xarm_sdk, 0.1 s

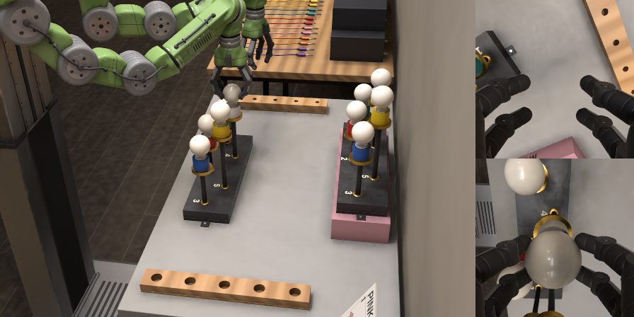R 484 167 260, 0 0 -100, 100 7 0, 40, tips 18 -29 147, 18 27 146, -18 27 147, -18 -29 147. L 513 404 250, 0 0 -100, 49 87 0, 46, tips 19 31 147, 18 -31 146, -18 -31 146, -18 31 147. Base. Camera 844 -1428 1121, -18 81 -56, 98 19 -4
right.set_servo_cartesian([483.6, 166.8, 260.2, 180.0, 0.0, 93.7])
right.set_gripper_position(269)
right.move_thumb(18.4, -29.1, 146.8)
right.move_index(18.4, 26.8, 146.3)
right.move_middle(-18.4, 26.7, 146.6)
right.move_ring(-18.4, -28.6, 146.8)
left.set_servo_cartesian([513.2, 403.5, 250.2, -179.8, -0.1, 150.4])
left.set_gripper_position(313)
left.move_thumb(18.7, 31.3, 146.9)
left.move_index(18.4, -31.1, 146.1)
left.move_middle(-18.4, -30.9, 146.2)
left.move_ring(-18.4, 30.7, 146.9)
base.move(0.0, 0.0, 0.0)

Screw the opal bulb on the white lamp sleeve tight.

right.set_servo_cartesian([483.1, 167.6, 279.1, 180.0, 0.0, 93.7])
right.set_gripper_position(283)
right.move_thumb(18.3, -29.3, 145.7)
right.move_index(18.4, 28.8, 145.3)
right.move_middle(-18.4, 28.9, 145.6)
right.move_ring(-18.4, -29.6, 145.8)
left.set_servo_cartesian([513.0, 403.5, 250.2, -179.8, -0.1, 150.4])
left.set_gripper_position(311)
left.move_index(18.4, -31.2, 146.1)
left.move_middle(-18.4, -30.3, 146.1)
left.move_ring(-18.4, 30.6, 147.0)
